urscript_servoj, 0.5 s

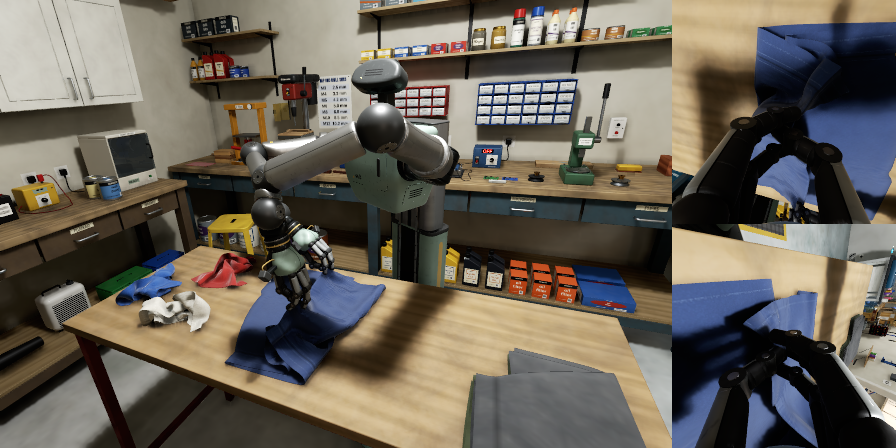R joints 91 31 -107 115 -38 22 55, 354 62 920, -38 60 -70, -38 59 71, 0, tips 0 -7 145, 23 -7 144, 0 9 149, -23 -6 144. L joints 119 23 -131 91 -75 26 -89, 553 240 968, -11 18 -98, 52 -83 -21, 0, tips 0 -5 140, 23 9 140, 0 -17 150, -23 9 140. Torso joints 718. Base. Camera 850 921 1463, -49 -79 -37, -84 55 -5
servoj([1.5799, 0.5428, -1.8718, 2.0014, -0.6692, 0.3762, 0.9570]) # right
rq_move(255) # right
set_thumb([0.000, -0.007, 0.145]) # right
set_index([0.023, -0.007, 0.144]) # right
set_middle([0.000, 0.009, 0.149]) # right
set_ring([-0.023, -0.006, 0.144]) # right
servoj([2.0723, 0.4037, -2.2818, 1.5810, -1.3056, 0.4611, -1.5589]) # left
rq_move(255) # left
set_thumb([0.000, -0.005, 0.140]) # left
set_index([0.023, 0.009, 0.140]) # left
set_middle([0.000, -0.017, 0.150]) # left
set_ring([-0.023, 0.009, 0.140]) # left
set_torso([0.718])
set_base([0.000, 0.000, 0.0000])

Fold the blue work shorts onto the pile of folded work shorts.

servoj([1.6167, 0.6204, -1.9075, 1.9938, -0.6794, 0.4478, 0.8929]) # right
set_thumb([0.000, 0.006, 0.138]) # right
set_index([0.023, -0.006, 0.144]) # right
set_middle([0.000, -0.005, 0.143]) # right
servoj([2.0187, 0.3213, -2.2596, 1.4920, -1.2859, 0.4753, -1.5454]) # left
set_thumb([0.000, -0.019, 0.130]) # left
set_middle([0.000, 0.010, 0.139]) # left
set_base([0.000, 0.000, -0.0003])
